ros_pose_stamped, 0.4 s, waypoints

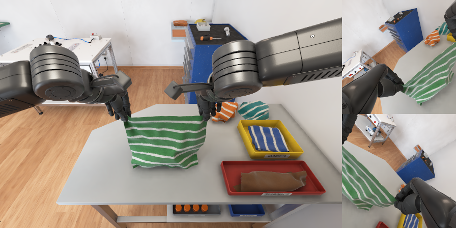R 429 -99 263, 1 -14 -99, 99 14 -1, 0, tips 14 40 124, 20 49 125, 4 48 126, -13 48 121, -28 49 109. L 430 139 256, -3 -12 -99, -99 14 1, 0, tips 14 -45 125, 21 -53 126, 4 -48 126, -13 -47 121, -27 -49 109. Base. Head 0 40. Camera 103 1 574, 73 0 -68, 0 -100 0
right_pose: {position: {x: 0.4290, y: -0.0987, z: 0.2635}, orientation: {x: 0.655, y: 0.752, z: -0.047, w: 0.050}}
right_gripper: {position: 0.0000}
right_thumb: {thumb_x: 0.0136, thumb_y: 0.0400, thumb_z: 0.1244}
right_index: {index_x: 0.0202, index_y: 0.0495, index_z: 0.1253}
right_middle: {middle_x: 0.0042, middle_y: 0.0475, middle_z: 0.1257}
right_ring: {ring_x: -0.0130, ring_y: 0.0475, ring_z: 0.1215}
right_little: {little_x: -0.0280, little_y: 0.0489, little_z: 0.1093}
left_pose: {position: {x: 0.4298, y: 0.1385, z: 0.2557}, orientation: {x: 0.655, y: -0.753, z: 0.035, w: 0.051}}
left_gripper: {position: 0.0000}
left_thumb: {thumb_x: 0.0140, thumb_y: -0.0455, thumb_z: 0.1247}
left_index: {index_x: 0.0210, index_y: -0.0534, index_z: 0.1265}
left_middle: {middle_x: 0.0038, middle_y: -0.0479, middle_z: 0.1259}
left_ring: {ring_x: -0.0126, ring_y: -0.0468, ring_z: 0.1211}
left_little: {little_x: -0.0273, little_y: -0.0491, little_z: 0.1093}
base: {forward: 0.0000, left: 0.0000, turn_left: 0.000}
head: {pan: 0.001, tilt: 0.697}

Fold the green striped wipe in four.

right_pose: {position: {x: 0.4747, y: -0.0985, z: 0.2375}, orientation: {x: 0.654, y: 0.753, z: -0.062, w: 0.034}}
right_thumb: {thumb_x: 0.0170, thumb_y: 0.0631, thumb_z: 0.1147}
right_index: {index_x: 0.0195, index_y: 0.0373, index_z: 0.1205}
right_middle: {middle_x: 0.0048, middle_y: 0.0409, middle_z: 0.1221}
right_ring: {ring_x: -0.0130, ring_y: 0.0474, ring_z: 0.1215}
right_little: {little_x: -0.0279, little_y: 0.0488, little_z: 0.1094}
left_pose: {position: {x: 0.4748, y: 0.1382, z: 0.2302}, orientation: {x: 0.656, y: -0.752, z: 0.024, w: 0.066}}
left_gripper: {position: 0.0002}
left_thumb: {thumb_x: 0.0179, thumb_y: -0.0693, thumb_z: 0.1149}
left_index: {index_x: 0.0195, index_y: -0.0355, index_z: 0.1195}
left_middle: {middle_x: 0.0048, middle_y: -0.0414, middle_z: 0.1224}
left_ring: {ring_x: -0.0126, ring_y: -0.0472, ring_z: 0.1216}
left_little: {little_x: -0.0275, little_y: -0.0493, little_z: 0.1093}
base: {forward: -0.0001, left: 0.0000, turn_left: 0.000}
